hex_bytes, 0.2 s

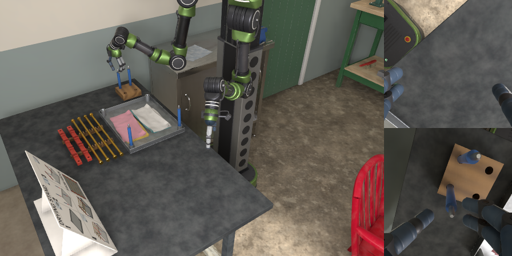R -451 953 1832, 0 100 0, 87 0 -50, 35, tips 0 -26 146, 12 26 147, -12 25 146. L 79 956 1192, -1 100 0, -17 0 -99, 113, tips 0 66 146, 12 -64 146, -12 -64 147. Base. Camera 1918, 0 61 80, 100 0 0

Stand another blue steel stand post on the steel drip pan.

7FA80189F800800800B8E8008008008008008008008008008008008008008008001B6800800800800800800800800800800800800
